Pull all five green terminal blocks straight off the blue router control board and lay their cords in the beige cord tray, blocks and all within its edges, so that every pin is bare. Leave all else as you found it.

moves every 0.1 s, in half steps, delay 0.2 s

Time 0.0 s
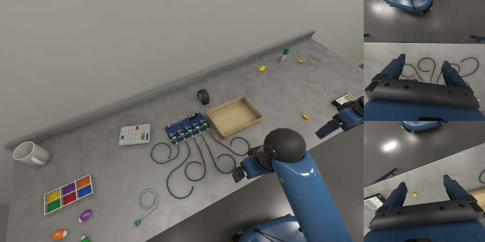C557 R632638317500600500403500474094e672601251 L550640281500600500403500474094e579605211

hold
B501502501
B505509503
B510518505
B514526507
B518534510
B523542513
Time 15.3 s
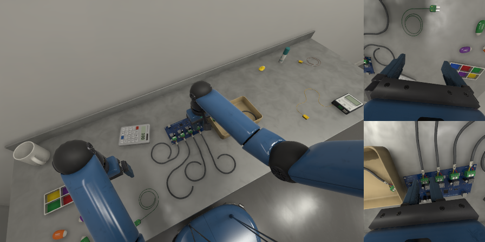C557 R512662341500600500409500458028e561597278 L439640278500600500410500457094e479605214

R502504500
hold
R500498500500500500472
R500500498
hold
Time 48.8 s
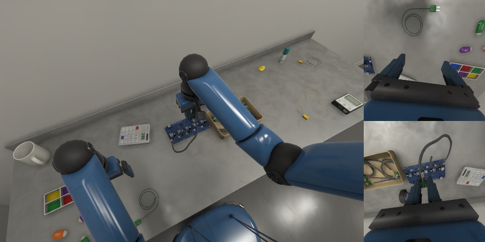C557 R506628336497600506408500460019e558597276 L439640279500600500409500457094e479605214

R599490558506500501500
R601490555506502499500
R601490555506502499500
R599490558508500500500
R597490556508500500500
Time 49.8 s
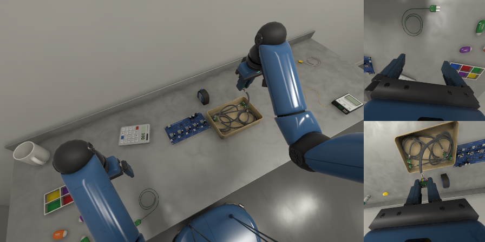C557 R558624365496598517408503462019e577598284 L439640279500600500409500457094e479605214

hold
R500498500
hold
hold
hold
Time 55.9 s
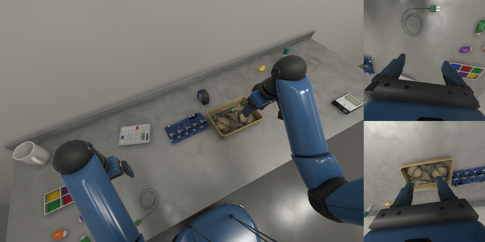C557 R563631339496598517409503459060e583606258 L439640279500600500409500457094e479605214

hold
hold
hold
hold
hold
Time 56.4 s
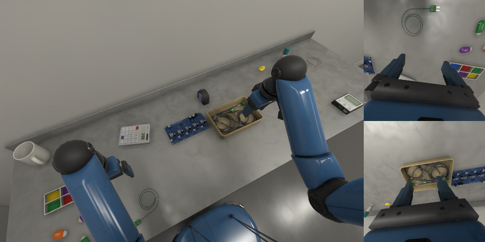C557 R563631339496598517409503459060e583606258 L439640279500600500409500457094e479605214

done
